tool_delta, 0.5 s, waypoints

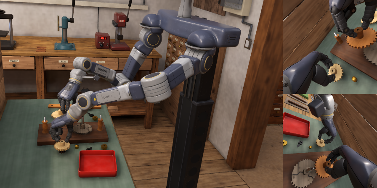R -278 644 1282, 0 100 1, -43 1 -90, 14, tips 15 31 124, 23 61 125, 6 59 125, -10 41 58, -21 40 52. L -278 698 1132, 0 100 0, 98 0 -19, 24, tips 15 -26 124, 24 -66 125, 6 -65 125, -10 -43 56, -22 -41 51. Base. Camera 777, 3 38 93, 100 -9 0

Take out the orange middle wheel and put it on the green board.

R473420467500501511486t502513496i499491497m500494498r500500499l500501499 L551509423500500499508t500503500i500496500m500494500r500502509l501502506 B500500500
